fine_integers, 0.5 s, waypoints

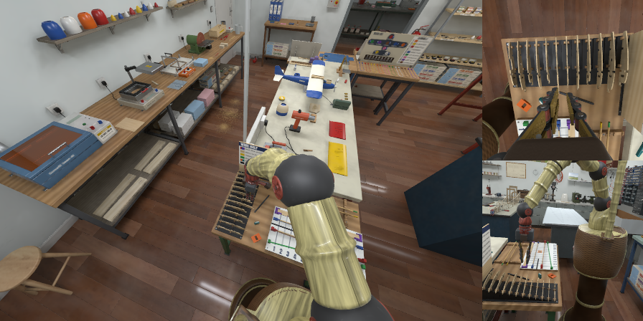R 425 445 169, 0 0 -100, 96 27 0, 17. Base. Camera 39 243 1040, 51 36 -78, 58 -82 0
42475,44532,16892,18947,25050,-57,1735,0,0,0

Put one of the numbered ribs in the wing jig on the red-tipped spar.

38901,51435,9454,18947,25075,-29,1734,-7,-8,2
